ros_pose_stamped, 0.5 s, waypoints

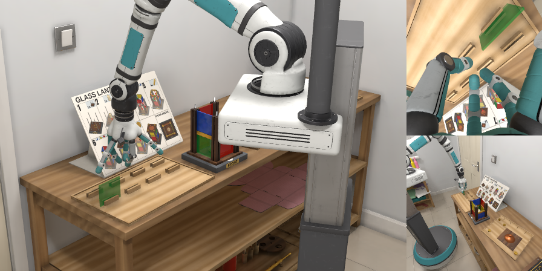R 550 -178 136, 5 -6 -100, 77 -63 8, 18, tips 0 -17 147, 112 -36 129, 10 13 147, -10 13 147, -112 -36 129. Base. Camera -107 1508 988, 21 -90 -39, -97 -24 1
pose: {position: {x: 0.5496, y: -0.1779, z: 0.1364}, orientation: {x: 0.904, y: 0.426, z: 0.012, w: 0.036}}
gripper: {position: 0.0176}
thumb: {thumb_x: 0.0000, thumb_y: -0.0170, thumb_z: 0.1466}
index: {index_x: 0.1124, index_y: -0.0364, index_z: 0.1292}
middle: {middle_x: 0.0102, middle_y: 0.0133, middle_z: 0.1469}
ring: {ring_x: -0.0098, ring_y: 0.0134, ring_z: 0.1468}
little: {little_x: -0.1124, little_y: -0.0364, little_z: 0.1292}
base: {forward: 0.0000, left: 0.0000, turn_left: 0.000}

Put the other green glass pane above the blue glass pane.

pose: {position: {x: 0.5831, y: -0.1228, z: 0.1103}, orientation: {x: 0.844, y: 0.534, z: 0.023, w: 0.038}}
gripper: {position: 0.0173}
thumb: {thumb_x: 0.0000, thumb_y: -0.0167, thumb_z: 0.1466}
index: {index_x: 0.1123, index_y: -0.0366, index_z: 0.1292}
middle: {middle_x: 0.0104, middle_y: 0.0134, middle_z: 0.1469}
ring: {ring_x: -0.0099, ring_y: 0.0135, ring_z: 0.1468}
little: {little_x: -0.1123, little_y: -0.0366, little_z: 0.1291}
base: {forward: -0.0001, left: -0.0001, turn_left: 0.000}
